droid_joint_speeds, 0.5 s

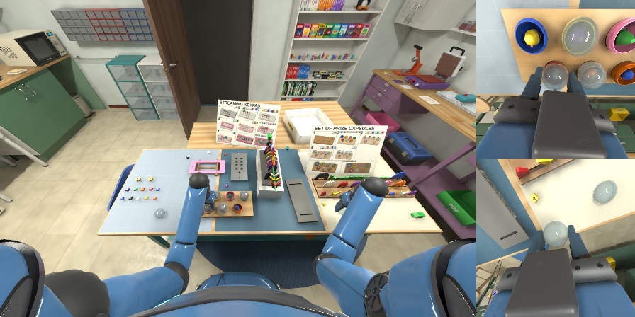R joints 39 13 106 0 -113 -29, 416 -490 923, 7 -6 -100, -17 -98 5, 48. L joints -10 5 107 0 -112 0, 454 151 877, 0 0 -100, -17 -99 0, 50. Torso joints 707. Base. Head 0 49. Camera 108 0 1630, 66 0 -75, 0 -100 0

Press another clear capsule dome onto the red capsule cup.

[-0.01, 0.00, -0.01, 0.00, 0.00, 0.00, 0.53, 0.00, -0.01, -0.06, 0.00, 0.07, 0.00, 0.54, 0.000, 0.000, 0.000, 0.000, 0.00, 0.00]
